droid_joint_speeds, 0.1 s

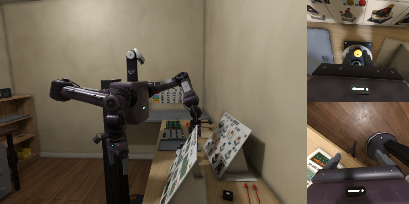R joints 70 137 -78 138 -78 8 -143, 162 -465 145, 0 0 -100, -84 55 0, 110. L joints 109 1 -119 87 -62 20 5, 468 -36 100, 0 0 -100, 16 -99 0, 31. Torso joints 690. Base. Camera 536 -1143 545, -28 95 -15, 96 28 -3

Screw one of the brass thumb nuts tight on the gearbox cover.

[0.00, 0.00, 0.00, 0.00, 0.00, 0.00, 0.01, 0.00, -0.28, 0.15, 0.36, -0.07, -0.39, -0.27, 1.81, 0.72, 0.001, 0.000, 0.000, 0.00]
